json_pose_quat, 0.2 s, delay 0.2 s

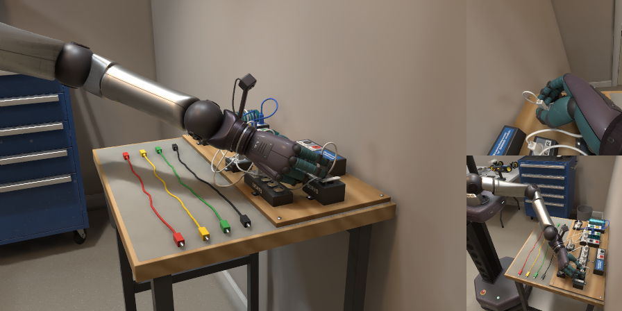R 713 -189 885, 87 -7 -48, -4 -100 6, 13, tips 16 34 123, 24 62 125, 5 62 124, -10 40 62, -22 39 56. Base. Camera 264 -843 1190, 36 87 -34, 92 -39 -2
{"arm": {"position": [0.713, -0.189, 0.885], "rotation": [0.037, 0.861, -0.004, 0.507], "gripper": 0.013, "thumb": [0.016, 0.034, 0.123], "index": [0.024, 0.062, 0.125], "middle": [0.005, 0.062, 0.124], "ring": [-0.010, 0.040, 0.062], "little": [-0.022, 0.039, 0.056]}, "base": [0.000, 0.000, 0.000]}

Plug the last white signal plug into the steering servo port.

{"arm": {"position": [0.698, -0.189, 0.906], "rotation": [0.032, 0.865, 0.003, 0.500], "gripper": 0.028, "thumb": [0.015, 0.025, 0.125], "index": [0.023, 0.068, 0.125], "middle": [0.007, 0.069, 0.125], "ring": [-0.010, 0.040, 0.067], "little": [-0.021, 0.039, 0.059]}}
